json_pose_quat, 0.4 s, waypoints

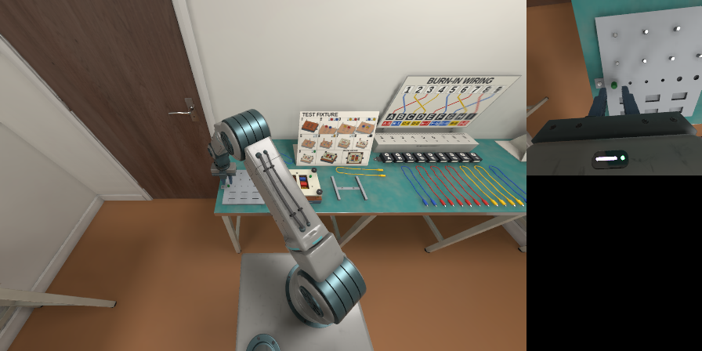R 545 326 854, 0 0 -100, -1 -100 0, 26. Base. Camera 0 149 1572, 63 -1 -78, -1 -100 0
{"arm": {"position": [0.545, 0.326, 0.854], "rotation": [0.002, 1.000, -0.005, 0.001], "gripper": 0.026}, "base": [0.000, 0.000, 0.000]}

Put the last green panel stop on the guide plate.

{"arm": {"position": [0.546, 0.326, 0.826], "rotation": [0.001, 1.000, -0.005, 0.001]}}
